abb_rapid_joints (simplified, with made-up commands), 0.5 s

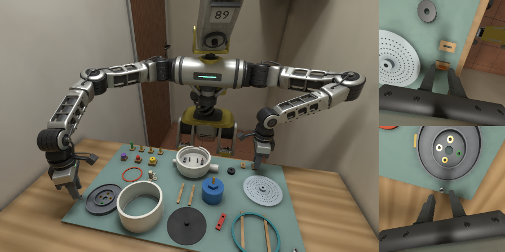R joints 93 43 -112 58 -77 75 -107, 557 -373 53, 0 0 -100, 87 49 0, 31. L joints 105 66 -126 138 -103 71 -18, 285 235 40, 0 0 -100, -100 1 0, 28. Torso joints 392. Base. Camera 915 73 583, -83 -15 -53, -19 98 1
T_ROB_R: MoveAbsJ [93.2,43.4,-111.5,57.7,-77.4,75.0,-107.0], v10, fine, tool0;
T_ROB_R: g_MoveTo 31.0;
T_ROB_L: MoveAbsJ [104.6,65.6,-125.9,137.9,-102.9,70.7,-18.2], v10, fine, tool0;
T_ROB_L: g_MoveTo 27.7;
Set_torso [392.1];
Set_base [0.0,0.0,0.0];

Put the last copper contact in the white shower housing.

T_ROB_R: MoveAbsJ [93.0,43.3,-111.5,57.6,-77.3,74.8,-107.1], v10, fine, tool0;
T_ROB_L: MoveAbsJ [101.2,65.8,-123.9,137.6,-104.7,71.0,-17.8], v30, fine, tool0;
T_ROB_L: g_MoveTo 0.0;
Set_torso [393.7];
Set_base [-0.1,0.0,0.0];
